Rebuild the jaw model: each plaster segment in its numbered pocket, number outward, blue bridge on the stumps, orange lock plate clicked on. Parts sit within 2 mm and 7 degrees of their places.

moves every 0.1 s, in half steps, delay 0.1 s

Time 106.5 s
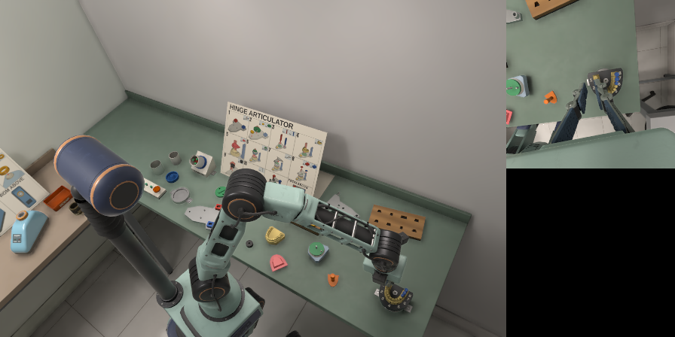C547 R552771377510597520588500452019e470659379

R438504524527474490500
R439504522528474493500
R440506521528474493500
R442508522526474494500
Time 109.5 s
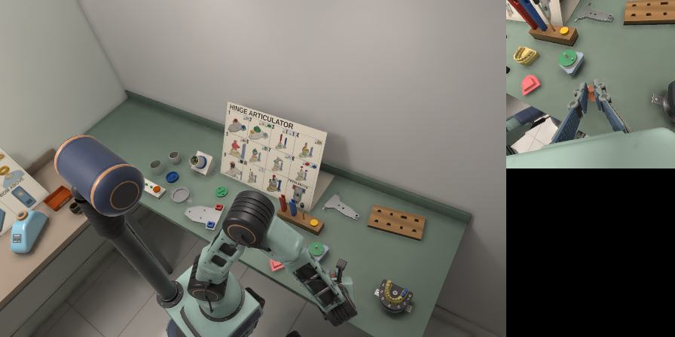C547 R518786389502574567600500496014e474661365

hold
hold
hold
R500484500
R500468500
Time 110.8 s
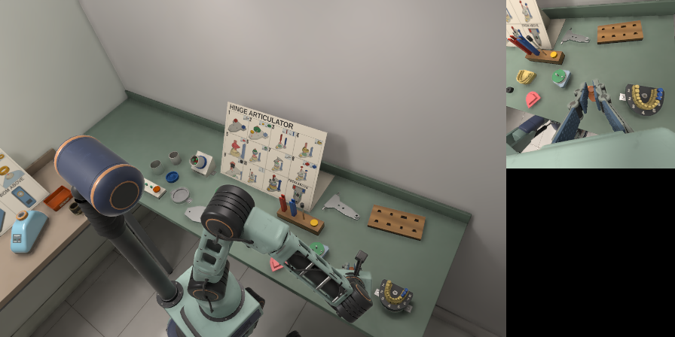C547 R534765383513574566598501479013e464656366

R592488458500526500500
R588492461500524500500
R574502467500518497500
R556514474500512497500
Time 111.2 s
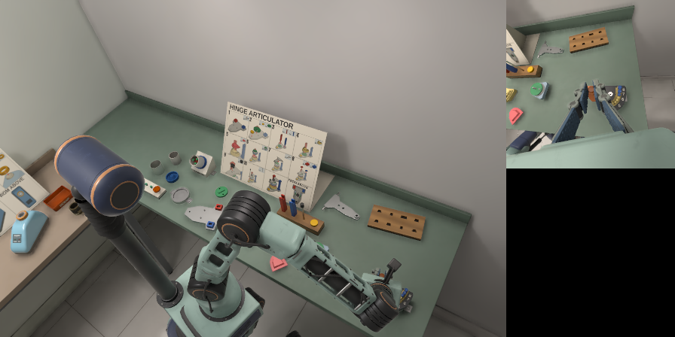C547 R553762374524574563593502462013e472660364

R529520487
R511522495
R501512498
hold
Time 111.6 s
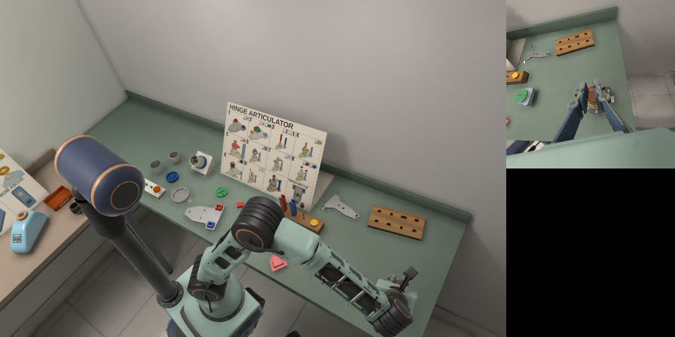C547 R561765371528574561590501457013e478664362

hold
hold
R500502500
R500506500
R500510500
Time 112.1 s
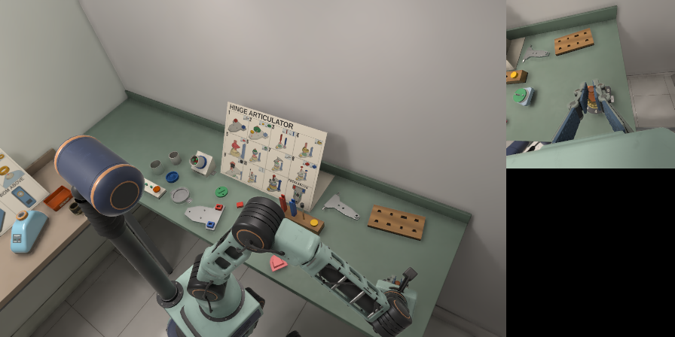C547 R561766370528574561590501457013e478664362

R500510500
R500510500
R500510500
R499510502
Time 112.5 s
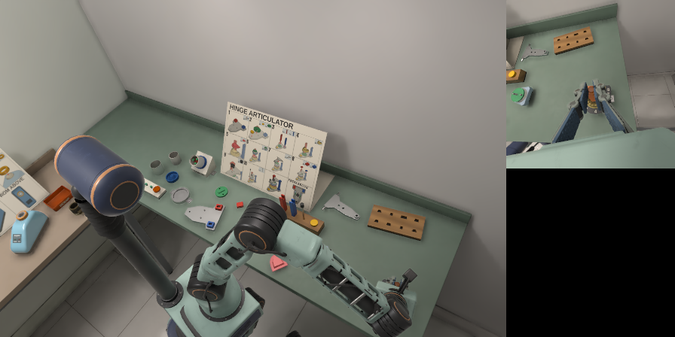C547 R561768370528574561590501457013e479665362

R499510502
R500510500
R500512500
R500510500
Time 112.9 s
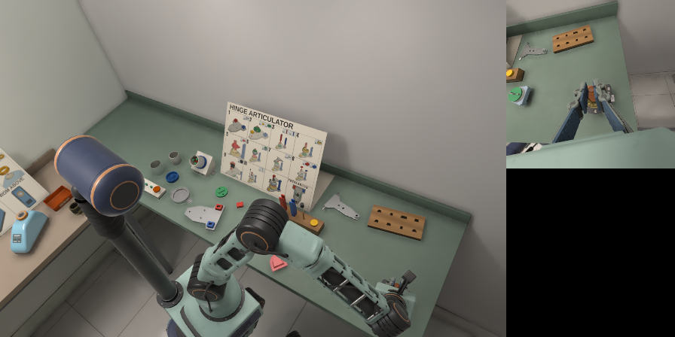C547 R561770370528574561590500457013e480665361

R500510500
R500510500
R500510500
R500510500
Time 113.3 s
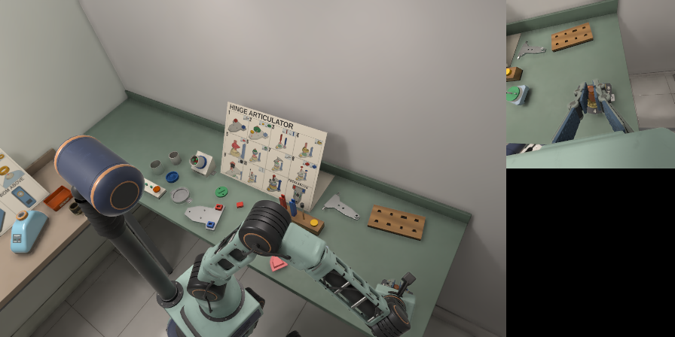C547 R561773370528574561590501457013e482666361

R500510500
R500514500
R499514502
hold
hold
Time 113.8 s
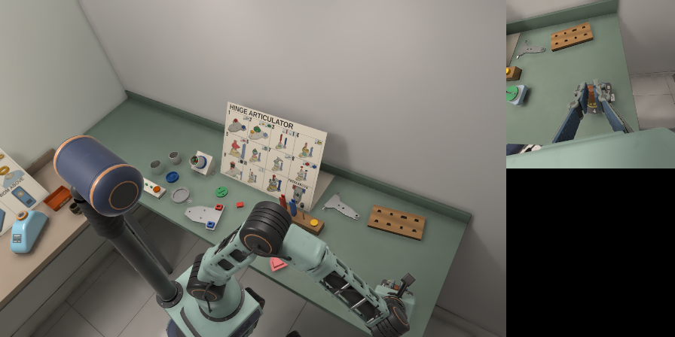C547 R561773370529573561590500457013e482666361

R499508502
R499502502
R499500502
R499498502
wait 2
R500498500500500500510
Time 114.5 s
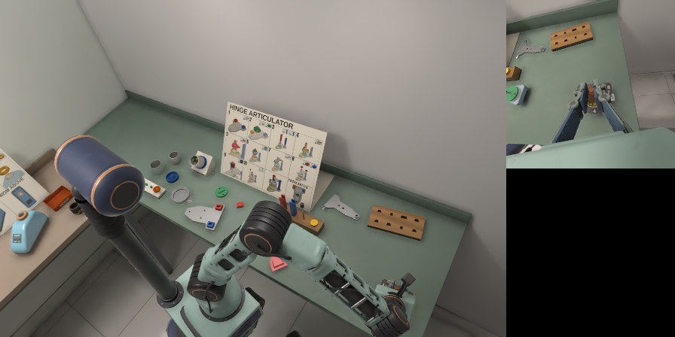C547 R561773370529574561590500457013e482666361

R500500500500500500509
hold
R500500500
hold
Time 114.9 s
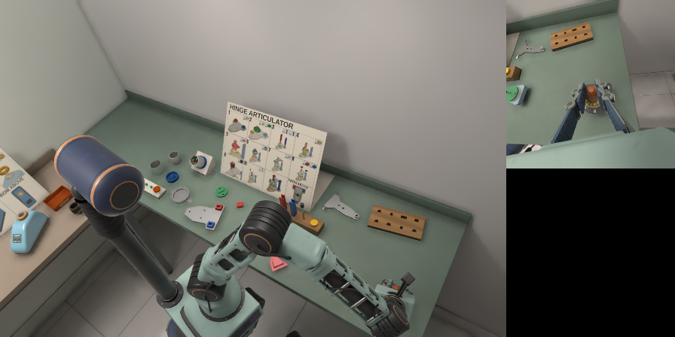C547 R561773370529574561590500457023e482666361

hold
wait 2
R500490500500500500540
R498476499500500500540
R494456501500500500540
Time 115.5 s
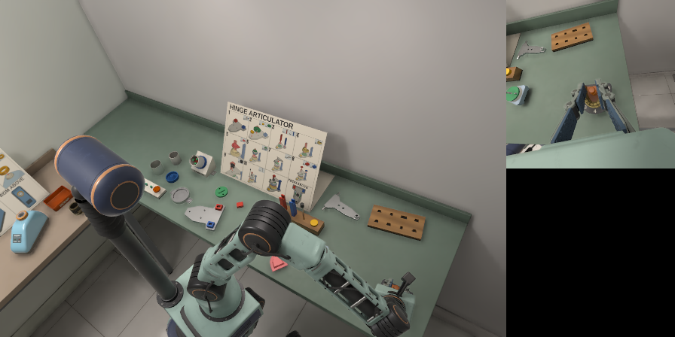C547 R561772370529574561590500457028e481666361

R487440501500500500540
R473430500500500500528
R461432499
R460448500
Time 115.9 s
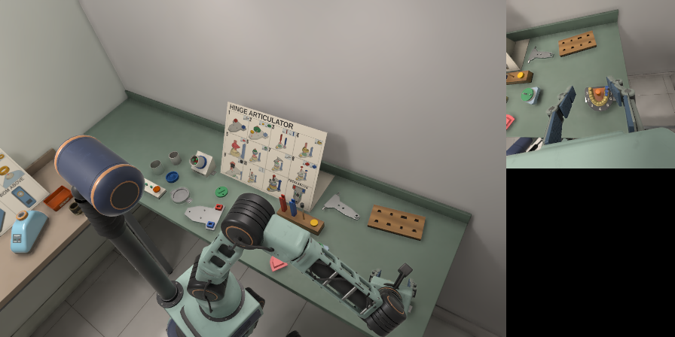C547 R557759370529574561590500457075e473661363

R467470501
R483488500
R493496500
hold
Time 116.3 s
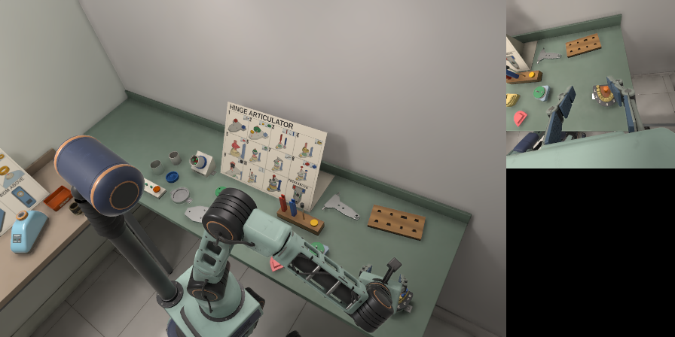C547 R551752370529574561590500457075e465656364

hold
hold
hold
hold
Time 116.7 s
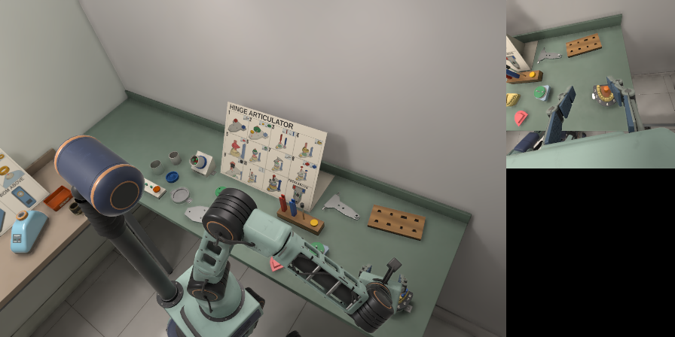C547 R551752370529574561590500457075e465656364

hold
hold
hold
hold
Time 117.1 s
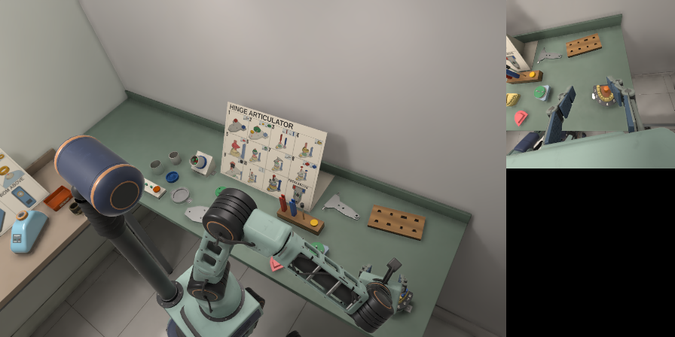C547 R551752370529574561590500457075e465656364

done
